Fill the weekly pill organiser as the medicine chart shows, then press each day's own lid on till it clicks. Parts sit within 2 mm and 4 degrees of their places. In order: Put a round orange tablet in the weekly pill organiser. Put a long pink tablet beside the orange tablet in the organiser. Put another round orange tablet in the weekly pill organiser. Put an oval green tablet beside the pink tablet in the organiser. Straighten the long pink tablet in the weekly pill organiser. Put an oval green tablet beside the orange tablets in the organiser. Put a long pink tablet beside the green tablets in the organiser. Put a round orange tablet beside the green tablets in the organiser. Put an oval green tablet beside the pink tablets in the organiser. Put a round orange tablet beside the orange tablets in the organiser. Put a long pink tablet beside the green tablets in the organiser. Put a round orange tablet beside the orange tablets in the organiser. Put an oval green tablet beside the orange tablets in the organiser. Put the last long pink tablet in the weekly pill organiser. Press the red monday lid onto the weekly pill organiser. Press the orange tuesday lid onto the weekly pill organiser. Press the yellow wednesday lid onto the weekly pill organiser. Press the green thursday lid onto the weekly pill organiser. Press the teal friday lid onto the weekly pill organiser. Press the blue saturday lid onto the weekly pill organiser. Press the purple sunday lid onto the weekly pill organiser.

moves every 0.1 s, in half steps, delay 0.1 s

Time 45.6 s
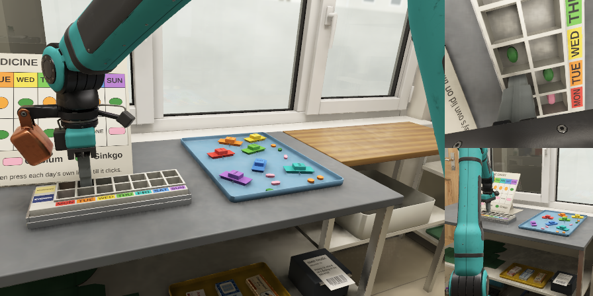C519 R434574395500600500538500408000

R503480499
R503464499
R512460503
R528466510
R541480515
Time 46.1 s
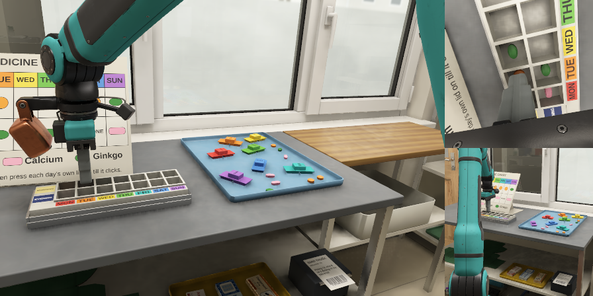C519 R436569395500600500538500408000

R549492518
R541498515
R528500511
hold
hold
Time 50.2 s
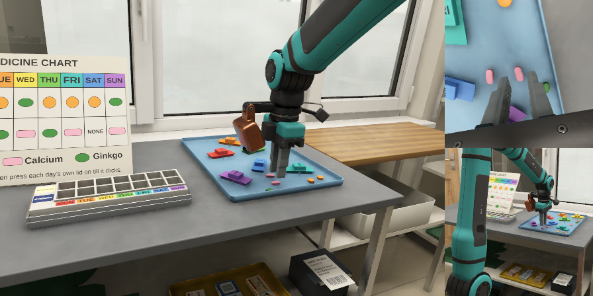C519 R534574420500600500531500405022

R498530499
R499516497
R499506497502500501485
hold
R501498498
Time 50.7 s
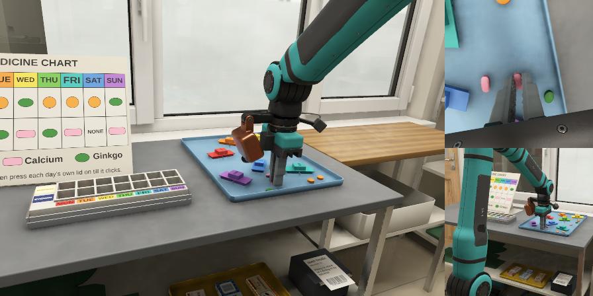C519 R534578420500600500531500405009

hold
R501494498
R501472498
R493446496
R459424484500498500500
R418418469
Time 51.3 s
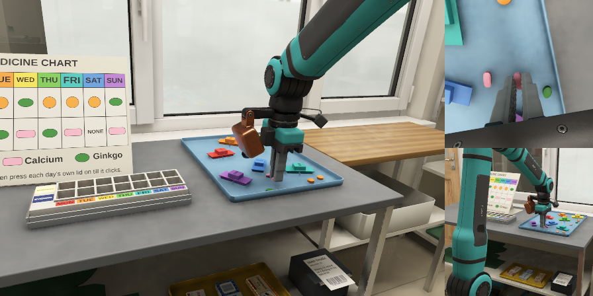C519 R533574420499600500531500405009

R372436454500496500500
R346460444
R329480438500496500500
R323492437500496500500
R321496435499494502500
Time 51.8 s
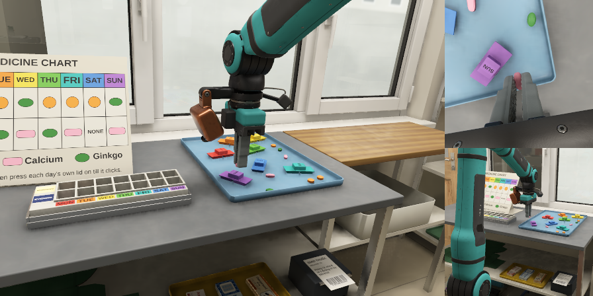C519 R505564410500600501534500406009

R322498434499494502500
R321498435499494502500
R321500435
R326500435499496502500
R331504438499496502500
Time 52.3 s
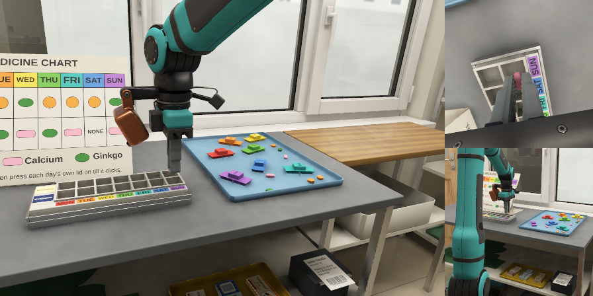C519 R470564398501600501537500407009

R348508444
R370516452
R408526465
R446532480
R474528489
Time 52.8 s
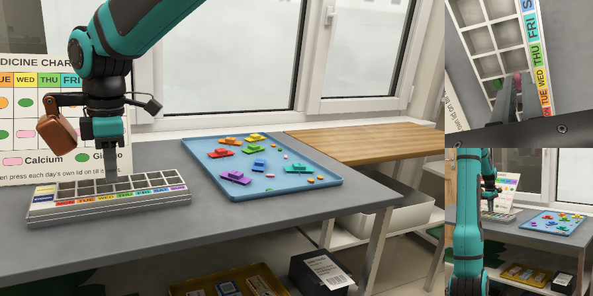C519 R447568389501600501538500407009

hold
hold
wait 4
R504496502
R506496502
hold
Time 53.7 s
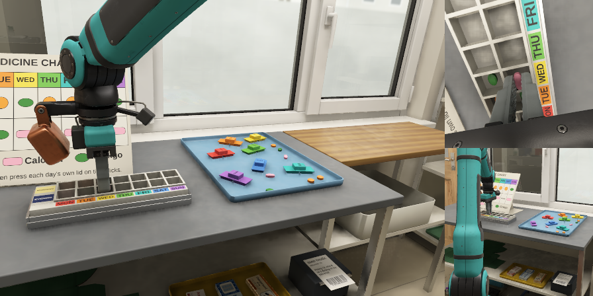C519 R445570389500600500538500407009

hold
R503498499
hold
hold
R501498498500498500500
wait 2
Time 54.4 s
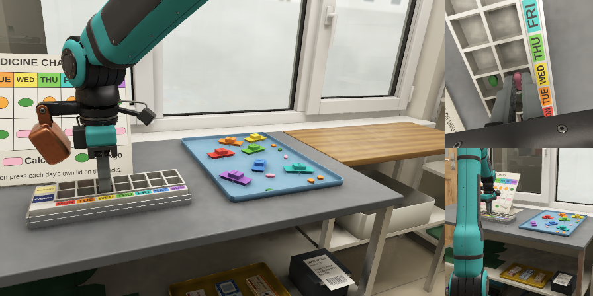C519 R446570389500600500538500408009

R501496498500500500506
hold
hold
hold
R504496500500500500513
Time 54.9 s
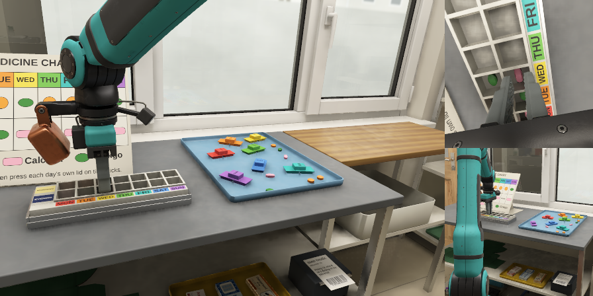C519 R445570389500600500538500408015

R519484506
R544474514
R586470527
R625474539
R655484550
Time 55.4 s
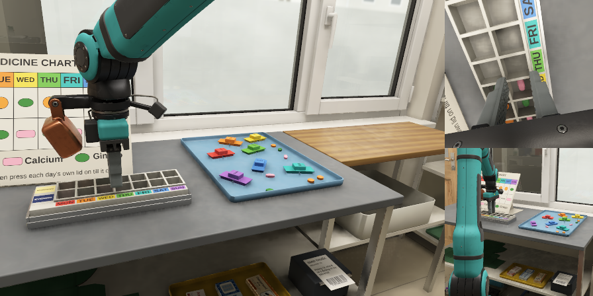C519 R455567392500600500539500408028

R670492554
R675496558500500500500
R678498557
R680498558
R680498558
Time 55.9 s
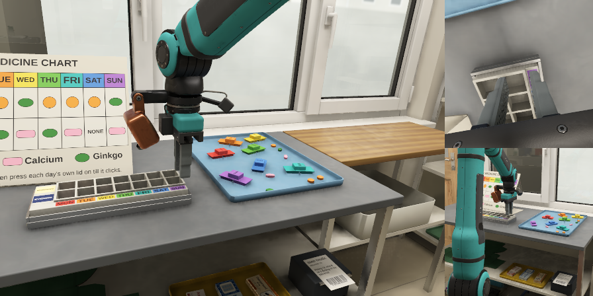C519 R485566402499600500539500408028

R680498558
R680498558
R680500558
R680498558
R680500558
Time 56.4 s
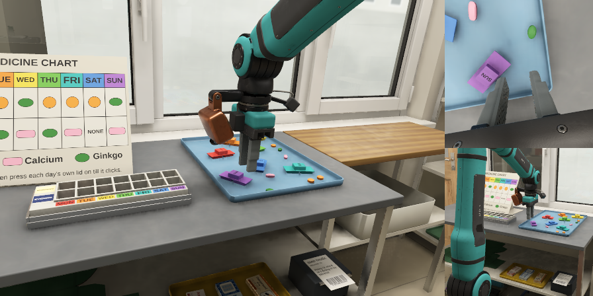C519 R522566415499600500539500408028

R676500556
R660508552
R639516545
R603530532
R568538520
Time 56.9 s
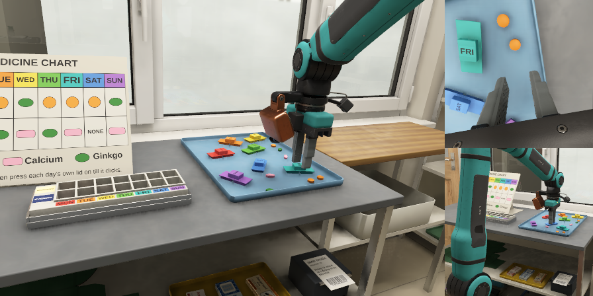C519 R552568425499600500538500408028

R535532510
hold
hold
hold
hold
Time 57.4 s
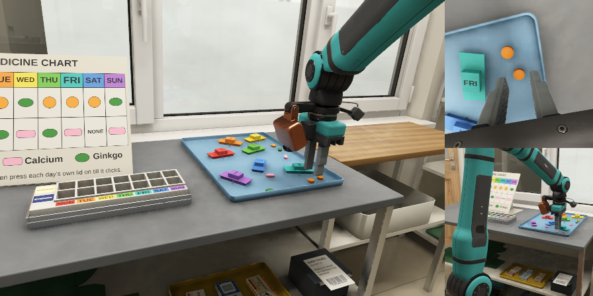C519 R556573426500600500539500408028

hold
hold
R499498497
R497498497
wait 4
R499514497
R499532497
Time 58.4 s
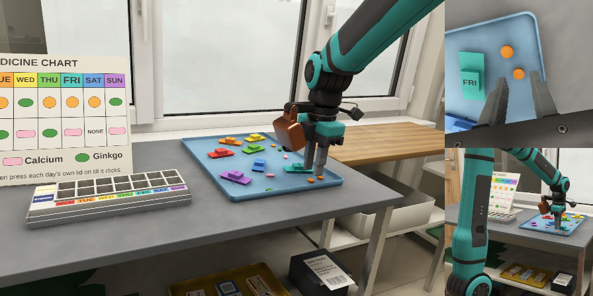C519 R556573426500600500539500408028

R498538499
R498530499
hold
R499506497500500500483
R499500497
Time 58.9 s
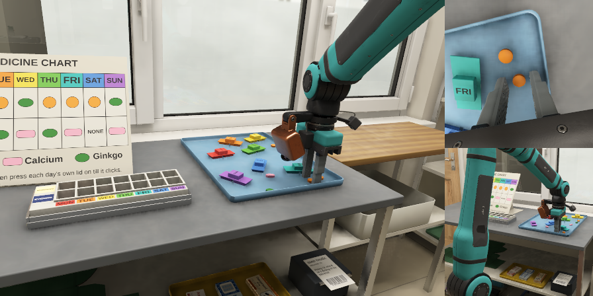C519 R556578426500600500539500408028

hold
hold
R499494497
R499472497
R491446496
R457422489
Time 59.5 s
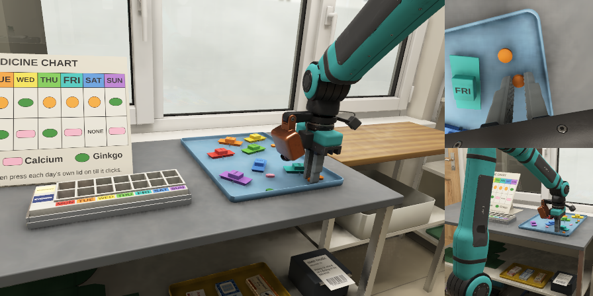C519 R556576426500600500539500408015

R414416477
R369434467
R339460459
R323482456
R317492456
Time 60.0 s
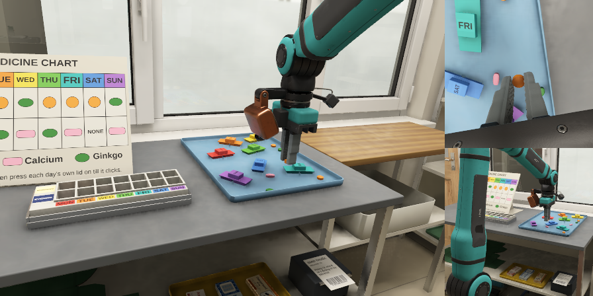C519 R533565421501600500538500408015

R314498453
R314498453
R314500453
R316498454
R316500454
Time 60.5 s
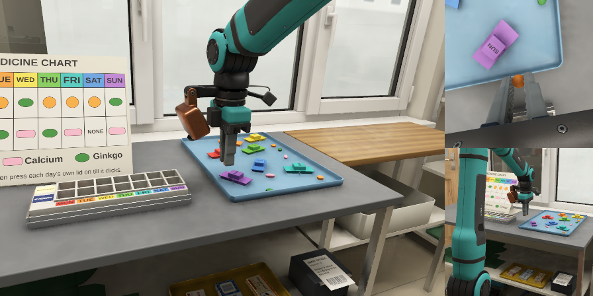C519 R501564413501600500538500408015

R316498454
R318500454
R323502457
R340508462
R365516465
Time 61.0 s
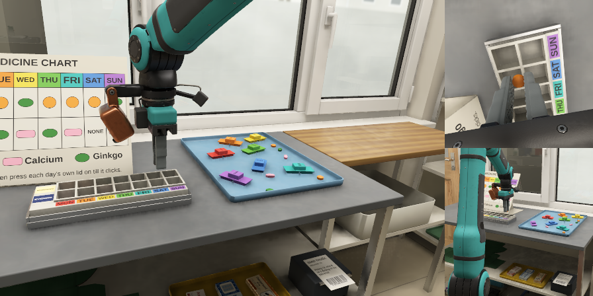C519 R463565404501600500538500408015

R404526475
R442534484
R473528493
hold
hold
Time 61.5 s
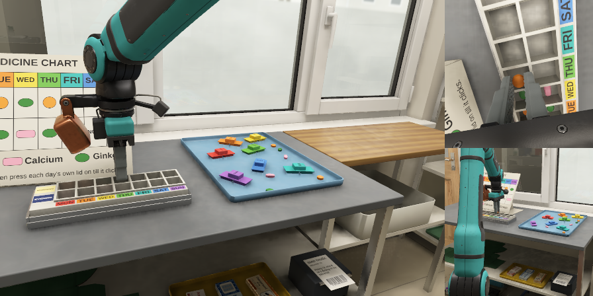C519 R450570401500600500538500408015

hold
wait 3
R506498500
hold
hold
hold
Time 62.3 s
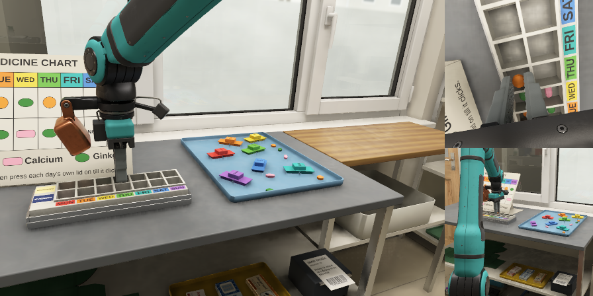C519 R450570401500600500539500408015

hold
R502496501500500500510
R502496501500500500506
hold
hold
R504496500500500500503
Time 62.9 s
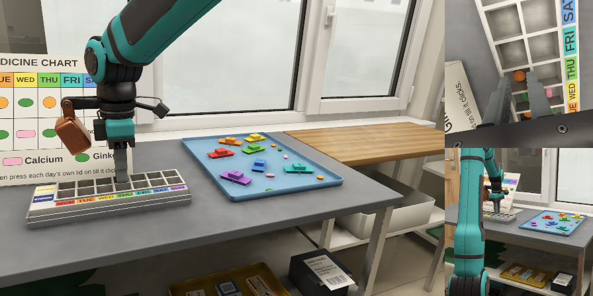C519 R450570401500600500539500408021

R516484509
R531474524
R563470550502494501500
R594476576502488501500
R620486596500480500500
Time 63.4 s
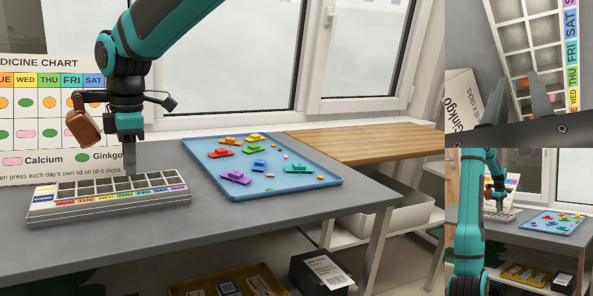C519 R457567407500600500541500409024

R633492605500474500500
R638496610500470500500
R640496611500466500500
R640496613501464498500
R641498613501462498500
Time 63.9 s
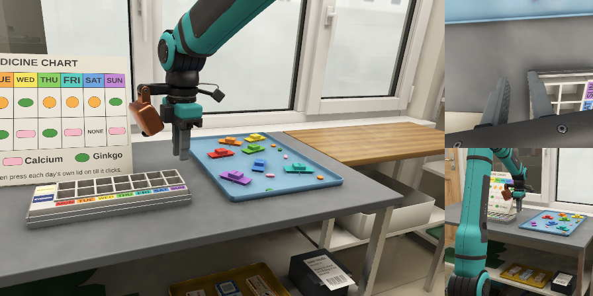C519 R480566426499600499556500417024

R640498614501462498500
R640498613501460498500
R641498612501460498500
R640498611501460499500
R641498612501462499500
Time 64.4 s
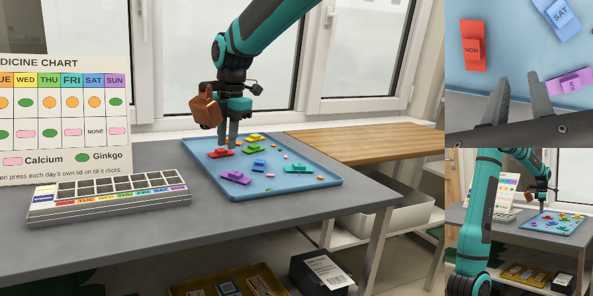C519 R507566448499600499575500434024

R640498612502464499500
R638498612502466499500
R633502608502470499500
R623508598502476499500
R606516585501482497500
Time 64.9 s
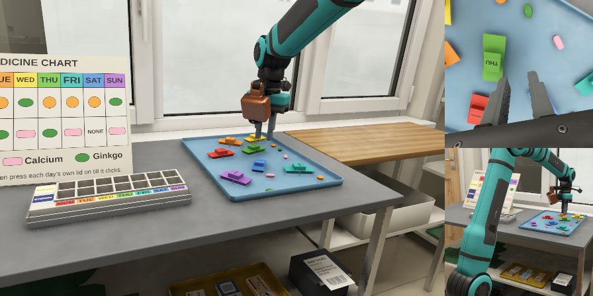C519 R536566471499600499589501455024

R577528562501488497500
R548534539501492497500
R524530520
hold
hold
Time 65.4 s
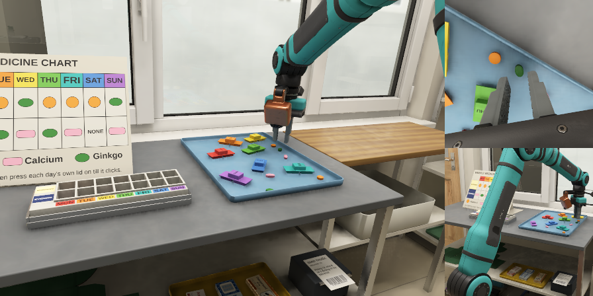C519 R546572480500600499592500460024

hold
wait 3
R497496497
R496496495
hold
hold
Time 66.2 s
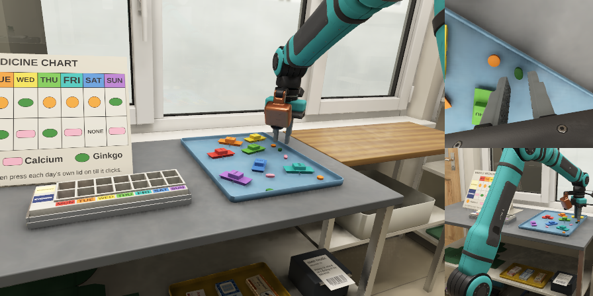C519 R546572479500600500592500460024

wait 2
R498508496500504500500
R498518495500506500500
R498526495
R498526496502504499500
R499522498
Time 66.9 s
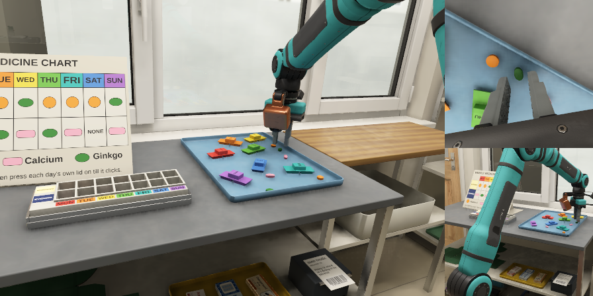C519 R546575479500600499591500458024

R499518498
hold
R499504498500500500485
hold
hold
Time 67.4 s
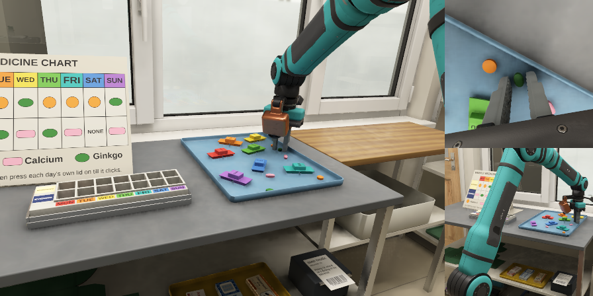C519 R546579479500600500590500457011

hold
R499492498
R499472498
R495448494500502500500
R474426473500508500500
R445418444500514500500
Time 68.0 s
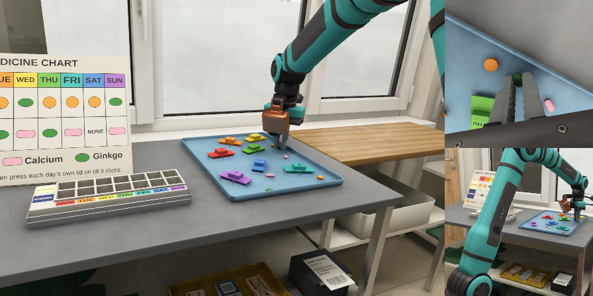C519 R545575479500600500590500457011

R412432416500520500500
R390454395500524500500
R377478385500526500500
R372492378501530502500
R369496378501532502500
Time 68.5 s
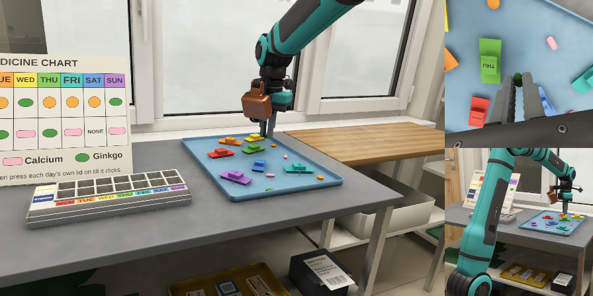C519 R528565462500600500583500444011

R370496376500534503500
R369496376498534501500
R370498377498536501500
R370498375499536501500
R370498375499536501500
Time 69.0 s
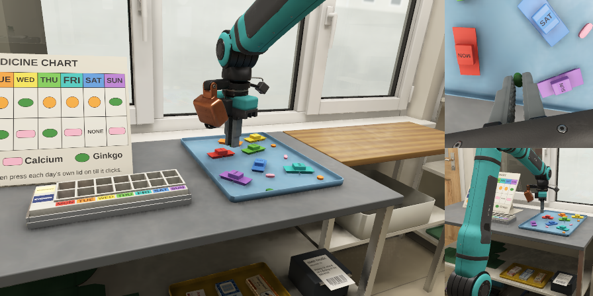C519 R503564439500600500568500427011

R369498376499534501500
R368498376499534502500
R369498377499532502500
R370498378499530502500
R374500380499526502500
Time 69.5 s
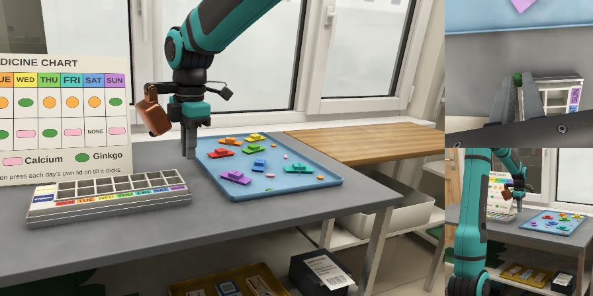C519 R477564415501600500550500413011

R379502384499522502500
R393508397
R410516414499510502500
R439526441
R463532465
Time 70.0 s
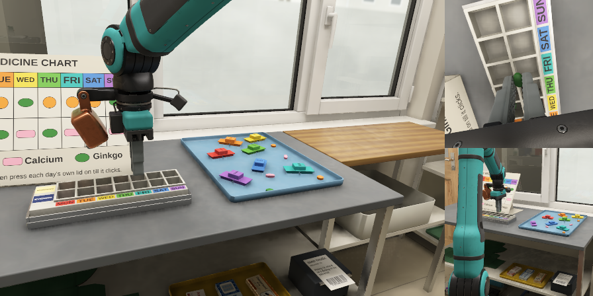C519 R456566395501600500539500408011

R484524482
R494514493
hold
hold
hold
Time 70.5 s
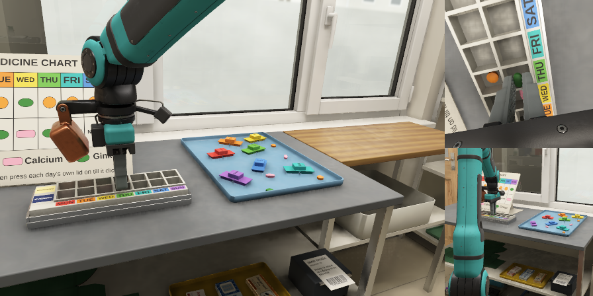C519 R453570392500600500538500407011

hold
hold
hold
R504498500
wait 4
R502496501500500500506
hold
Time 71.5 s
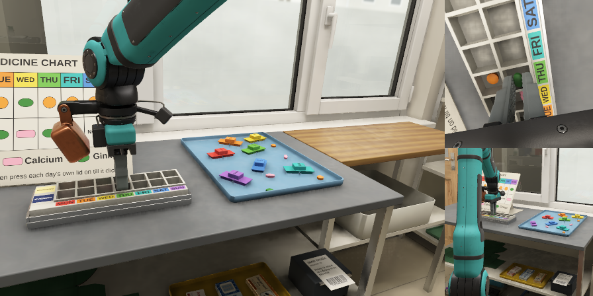C519 R453570392500600500538500407011

hold
R503498499
R512490503502500501511
R529478508
R563470521
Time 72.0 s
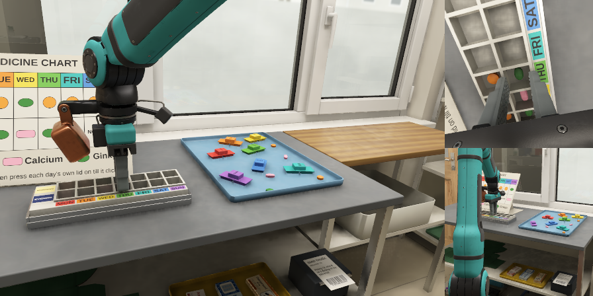C519 R453570393500600500538500407028

R605472534
R640480549
R665488557
R675494559
R678496560
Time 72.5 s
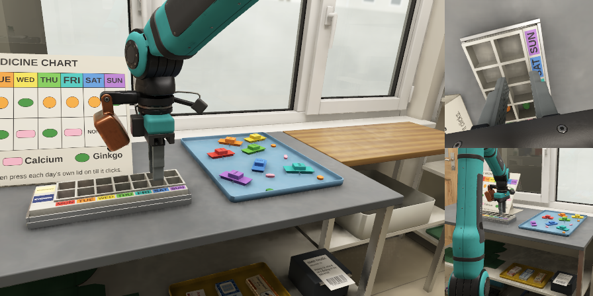C519 R475566400499600500538501408028

R678498560
R678498561
R678498560
R678498560
R680500561
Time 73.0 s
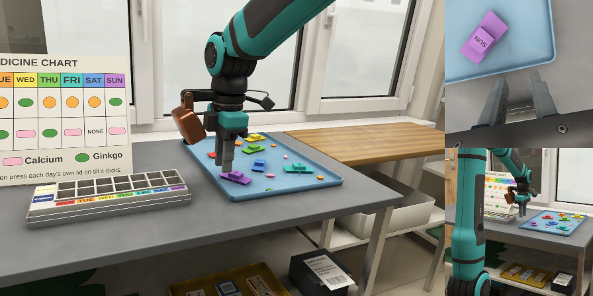C519 R509566412499600500538501407028

R680498561
R678498560
R677498560
R667504556
R652510552
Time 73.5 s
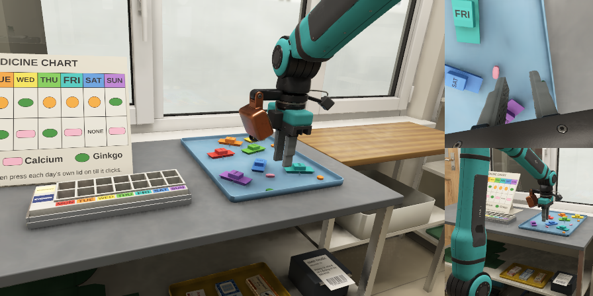C519 R543566424499600500538501408028

R622522539
R586534529
R550536514
R523526507
hold
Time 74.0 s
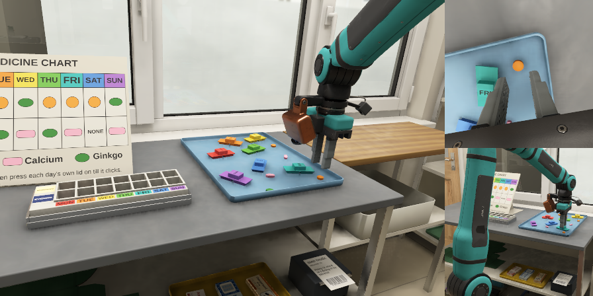C519 R562571431499600500538501407028

R503502499
hold
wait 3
R497498497
hold
hold
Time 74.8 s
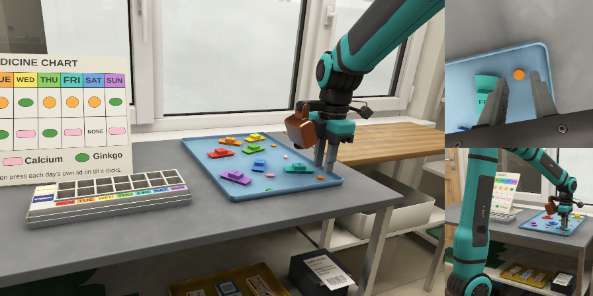C519 R563573431500600500538500407028

hold
R498496499
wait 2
R499516497
R499532497
R499538497
R498530499
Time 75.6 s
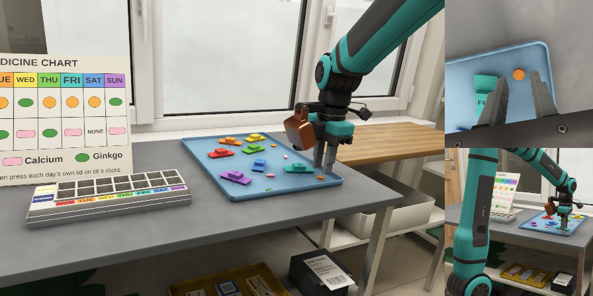C519 R563575431500600500538500407028

hold
R499506497500500500483
hold
hold
hold
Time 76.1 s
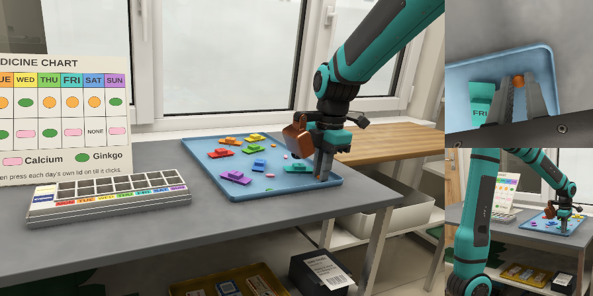C519 R563578431500600500538500407015

R499494497
R499472497
R491446496
R457422489
R415416476
R369434466
